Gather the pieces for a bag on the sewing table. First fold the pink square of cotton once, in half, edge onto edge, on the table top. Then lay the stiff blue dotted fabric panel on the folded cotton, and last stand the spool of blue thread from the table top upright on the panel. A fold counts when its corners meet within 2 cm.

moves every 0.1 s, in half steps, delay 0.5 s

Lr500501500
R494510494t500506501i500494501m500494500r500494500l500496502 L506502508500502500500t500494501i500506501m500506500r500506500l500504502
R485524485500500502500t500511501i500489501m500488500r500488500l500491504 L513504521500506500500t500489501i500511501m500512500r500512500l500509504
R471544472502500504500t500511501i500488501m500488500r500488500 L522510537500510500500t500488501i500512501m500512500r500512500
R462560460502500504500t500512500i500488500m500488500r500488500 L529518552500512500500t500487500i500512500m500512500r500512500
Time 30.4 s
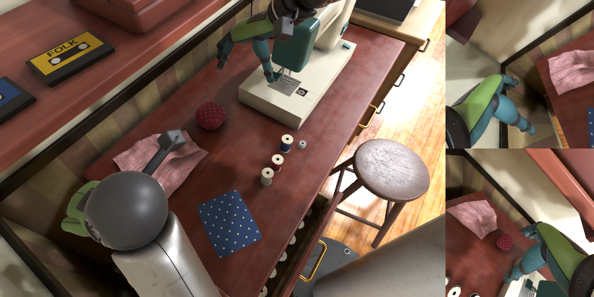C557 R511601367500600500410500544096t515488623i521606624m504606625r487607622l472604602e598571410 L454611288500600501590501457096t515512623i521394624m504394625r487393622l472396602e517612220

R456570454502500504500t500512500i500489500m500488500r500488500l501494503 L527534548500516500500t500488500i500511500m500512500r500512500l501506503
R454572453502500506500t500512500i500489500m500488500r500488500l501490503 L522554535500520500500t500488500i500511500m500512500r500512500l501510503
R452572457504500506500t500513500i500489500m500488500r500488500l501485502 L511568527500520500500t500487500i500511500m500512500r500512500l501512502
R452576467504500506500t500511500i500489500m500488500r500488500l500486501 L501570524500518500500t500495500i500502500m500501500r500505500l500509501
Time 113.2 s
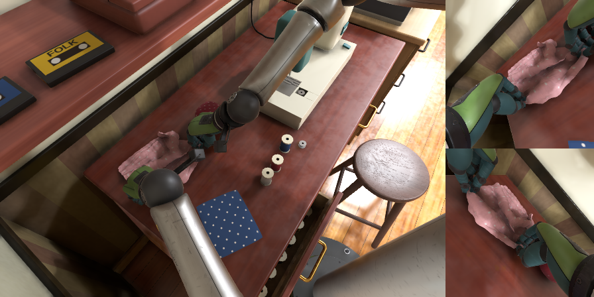C557 R484661356499600501406499534000t515550618i520560625m504555624r488554622l472556609e565566392 L455657319500600500574500432000t513460625i522450625m505450626r487453622l472451609e516612229

R504508498 L500500500
R508494498500498498500t503524485m500494497r500499500l500499500 L504490496500496500500
R512476497502496498500t504524484i497473488m500493496r500498500l500498500 L512476493500492502500
R517450489502494502500t504525484m500493497 L521456487502486504500
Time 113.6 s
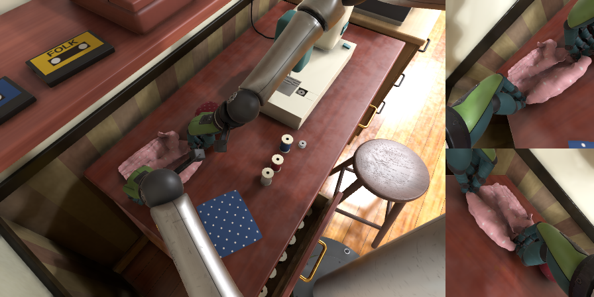C557 R484661356499600501406499534000t518551618i526559625m505552623r488552622l472554609e565566392 L455657319500600500574500432000t513460625i522450625m505450626r487453622l472451609e516612229

R523434485504494504500m501493497 L527442481504482504500
R527430483504492504500 L529436480504480504500
R527428481502490504500i497472488m501493497 L529434480502480506500
R527428481502490504500 L531436482502480506500
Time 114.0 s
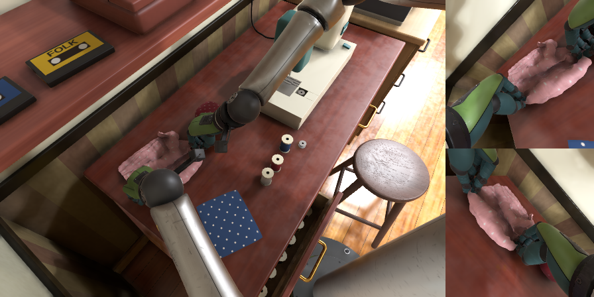C557 R485661355499600500406499533000t516551619i522560626m504551623r488551622l473553609e565565392 L455657319500600500574500433000t513460625i522450625m505450626r487453622l472451609e516612228

R527430483504492502500r500499500l500499500 L531436482502480504500
R525430483504494502500t505527483i498471487m501493496 L529434482500486502500
R525428483504496504500 L527434483498494498500
R525428485504498506500r500499500l500499500 L523434485496502496500
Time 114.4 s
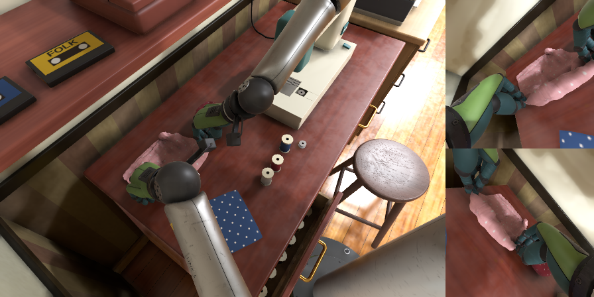C557 R490648353497600503404496528000t517551619i523560626m504550623r488549622l473551609e568558397 L461645316497600502582504443000t514459625i522450626m505451626r487453622l472451609e519614224

R523430485504500506500m501492496 L521432485496508494500
R523430483504500504500 L521430485496512494500
R523430483504500504500 L523432485494512494500
R519442487504502504500 L519444487496508494500
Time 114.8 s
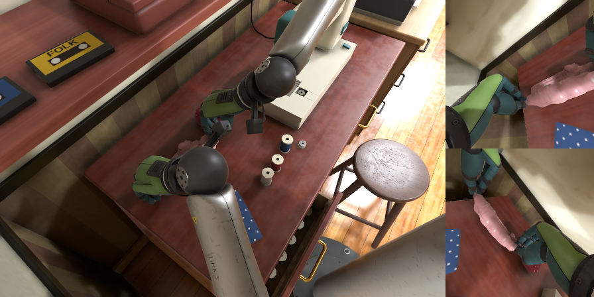C557 R495632349494600505403493522000t516550620i521560627m504549623r488549622l472551609e572549401 L467630311493600503589508455000t514459625i522450626m505451626r487453622l472451609e520615223

R515456491502502504500 L513458491498506496500
R508476494 L506478494498504498500
hold
L500500500
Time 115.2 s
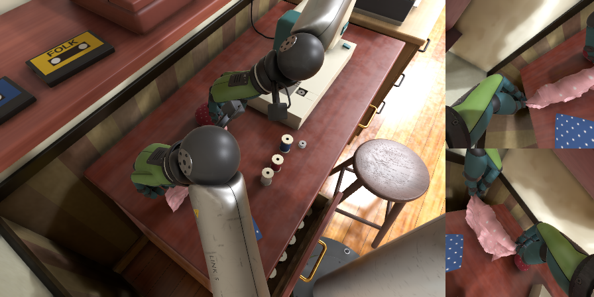C557 R500616345489599507403488522000t516551620i522560627m504549623r488548622l472550609e575541403 L472615308496600501587504451000t514459625i522450626m505451626r487453622l472451609e516611224

hold
hold
hold
hold
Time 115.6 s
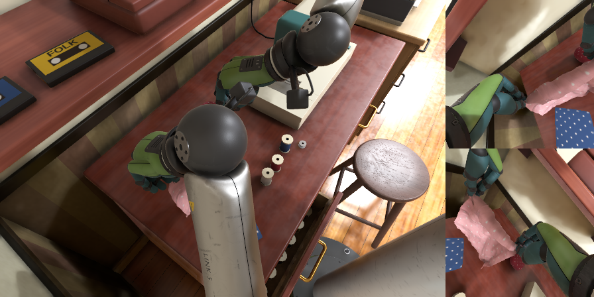C557 R503606343486599509404485522000t516551620i522560627m504549623r488548622l472550609e576536404 L476606306499600500585501447000t514459625i522450626m505450626r487453622l472451609e512608226

hold
hold
hold
hold
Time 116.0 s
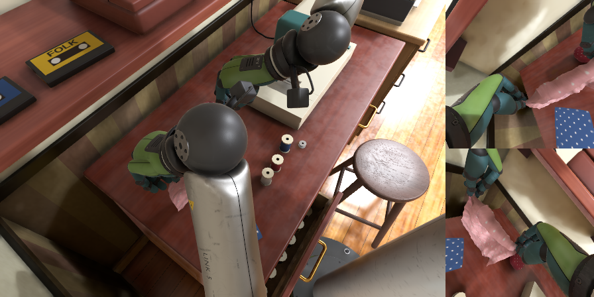C557 R503606343487599509404485522000t516551620i522560627m504549623r488548622l472550609e576536404 L476605306500600499585500447000t514459625i522450626m505450626r487453622l472451609e512608226

hold
hold
hold
hold
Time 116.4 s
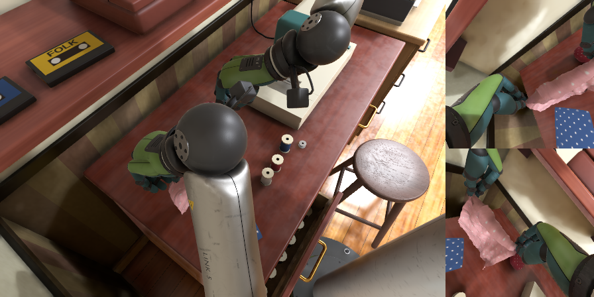C557 R503606343487599509404485522000t516551620i522560627m504549623r488548622l472550609e576536404 L476606306500600499585500447000t514459625i522450626m505450626r487453622l472451609e512608226

hold
hold
hold
hold
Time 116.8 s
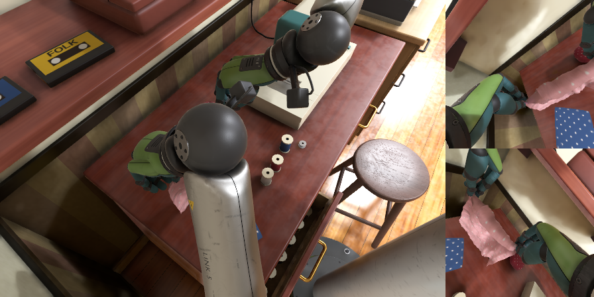C557 R503606343487599509404485522000t516551620i522560627m504549623r488548622l472550609e576536404 L476606306500600499585500447000t514459625i522450626m505450626r487453622l472451609e512608226

hold
hold
hold
hold
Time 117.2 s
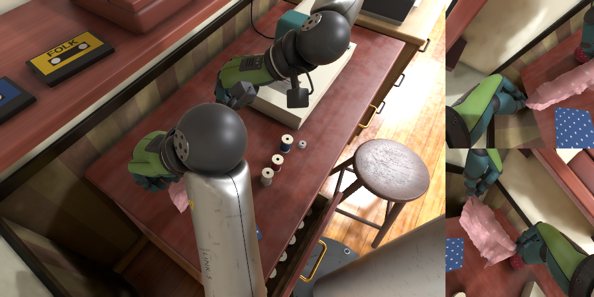C557 R503606343487599509404485522000t516551620i522560627m504549623r488548622l472550609e576536404 L476606306500600499585500447000t514459625i522450626m505450626r487453622l472451609e512608226

hold
hold
hold
hold
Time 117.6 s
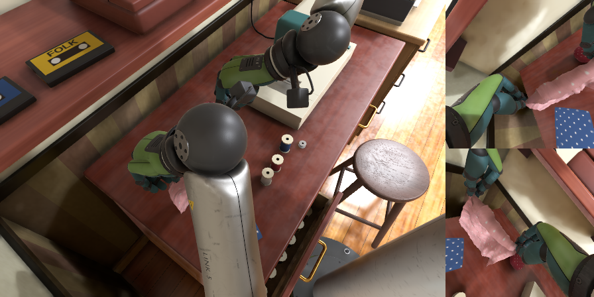C557 R503606343487599509404485522000t516551620i522560627m504549623r488548622l472550609e576536404 L476606306500600499585500447000t514459625i522450626m505450626r487453622l472451609e512608226

hold
hold
hold
hold
hold
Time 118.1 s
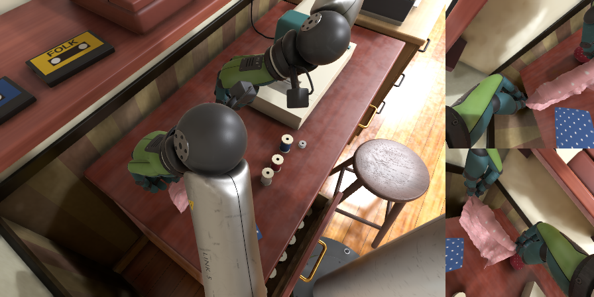C557 R503606343487599509404485522000t516551620i522560627m504549623r488548622l472550609e576536404 L476606306500600499585500447000t514459625i522450626m505450626r487453622l472451609e512608226

R500502500 L500504502
R498516502500500498500 L498516502498500498500
R494534504498502496500 L496532504496500494500
R488550507496504496500 L489550509496502494500
R481560511494506496500 L483560515498504496500
R469552522498506498500 L469552524506512504500
R456540534502506502500 L456540532511520513500
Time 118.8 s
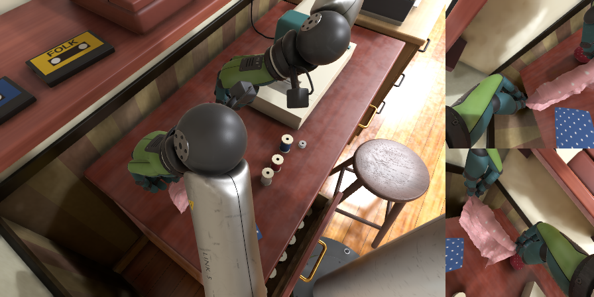C557 R503606343487599509404485522000t516551620i522560627m504549623r488548622l472550609e576536404 L476606306500600499585500447000t514459625i522450626m505450626r487453622l472451609e512608226

R448530537504504506500 L450530535511518515500
R446524537504504506500 L448524539507510510500
R448524539504502504500 L446522541504504506500
R446526539504500504500 L446526541
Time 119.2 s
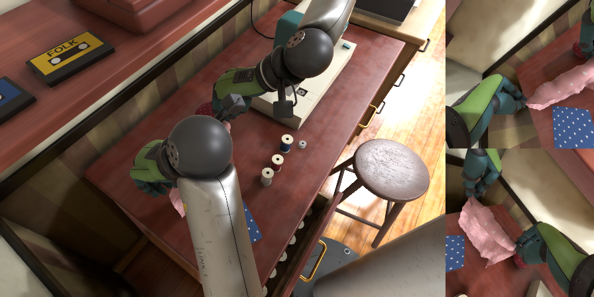C557 R502615344490599507404488525000t516551620i522560627m504549623r488548622l472550609e574542403 L474614307503600497584496446000t514459625i522450626m504450626r487453622l472451609e514610225

R450532537 L450534537504500504500
R454542534500500502500 L454540534506500506500
R456546532 L456544530506500506500
R463548526 L462548528
